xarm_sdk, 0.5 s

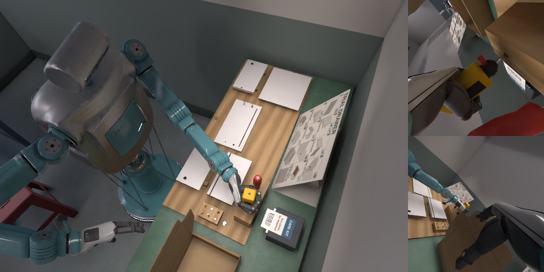R 416 -356 308, 32 28 -91, 68 59 42, 96, tips 15 -12 123, 21 106 124, 4 106 125. L 750 -46 182, 99 16 -7, -16 98 -7, 0, tips 16 -42 107, 27 -60 109, 4 -42 96. Base. Camera 800 -371 1172, -32 42 -85, 89 45 -11
right.set_servo_cartesian([416.3, -356.3, 308.0, 154.9, 0.1, 130.8])
right.set_gripper_position(850)
right.move_thumb(15.1, -12.1, 123.1)
right.move_index(21.2, 105.7, 124.2)
right.move_middle(4.1, 106.4, 125.3)
left.set_servo_cartesian([750.4, -45.9, 181.5, -135.5, 84.4, -126.4])
left.set_gripper_position(0)
left.move_thumb(15.5, -42.0, 107.4)
left.move_index(27.0, -59.7, 108.8)
left.move_middle(4.0, -42.4, 96.3)
base.move(0.0, 0.0, 0.0)

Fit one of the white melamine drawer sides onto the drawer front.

right.set_servo_cartesian([416.0, -356.3, 308.2, 154.9, 0.1, 130.8])
right.move_thumb(15.0, -12.0, 123.1)
right.move_index(21.2, 105.6, 124.3)
right.move_middle(4.0, 106.3, 125.3)
left.set_servo_cartesian([750.5, -45.8, 182.4, -137.3, 84.2, -128.2])
left.set_gripper_position(574)
left.move_thumb(14.8, -7.6, 123.9)
left.move_index(21.7, -87.2, 125.1)
left.move_middle(3.7, -86.4, 124.7)
base.move(-0.1, 0.1, 0.0)
